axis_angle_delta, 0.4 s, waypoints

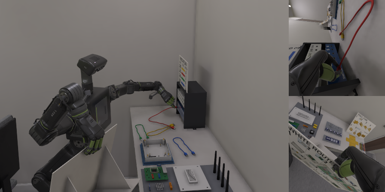R 320 -590 375, -27 1 -96, 96 0 -27, 0, tips 15 36 124, 20 49 125, 5 48 123, -12 46 121, -28 48 109. L 393 698 81, 71 14 -70, -28 96 -9, 1, tips 16 -36 124, 16 -60 125, 7 -45 63, -10 -43 55, -22 -42 51. Base. Camera 788 -1472 905, -27 91 -32, 96 28 -2

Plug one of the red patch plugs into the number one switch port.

right position: -0.1 0.0 0.1; rotation: 0.14 0.99 0.02 0.1; thumb: -0.2 2.4 -1.1; index: -0.1 -1.8 -0.9; middle: 0.0 -0.3 -0.2; ring: 0.0 -0.2 -0.2; little: 0.0 0.0 0.0
left position: 0.6 0.3 0.1; rotation: 0.59 -0.33 0.74 0.1; gripper: 0.0; thumb: 0.1 -2.2 -0.9; index: 0.4 2.3 -1.0; middle: 0.0 0.0 0.0; ring: 0.0 0.0 0.0; little: 0.0 0.0 0.0
base: 0.0 0.0 0.0
